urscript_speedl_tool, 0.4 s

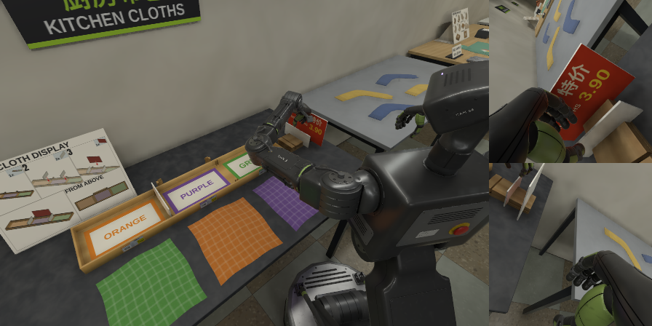R 651 560 816, -1 100 -1, -35 0 94, 51, tips 14 14 124, 21 80 125, 4 80 125, -12 81 122, -27 83 110. L 256 637 1008, -13 94 32, -81 8 -58, 29, tips 15 -25 124, 21 -69 126, 4 -69 126, -12 -70 122, -28 -71 109. Base. Camera 764, -1 66 75, 100 2 0

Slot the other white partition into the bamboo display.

speedl(in_tool([0.001, 0.000, 0.000, 0.00, 0.00, 0.00]), a=5) # right
rq_move(118) # right
set_thumb([0.000, 0.000, 0.000]) # right
set_index([0.000, 0.000, 0.000]) # right
set_middle([0.000, 0.000, 0.000]) # right
set_ring([0.000, 0.000, 0.000]) # right
set_little([0.000, 0.000, 0.000]) # right
speedl(in_tool([0.011, -0.021, 0.026, 0.00, 0.00, 0.00]), a=5) # left
rq_move(178) # left
set_thumb([0.000, 0.000, 0.000]) # left
set_index([0.000, 0.000, 0.000]) # left
set_middle([0.000, 0.000, 0.000]) # left
set_ring([0.000, 0.000, 0.000]) # left
set_little([0.000, 0.000, 0.000]) # left
set_base([0.000, 0.000, 0.000])
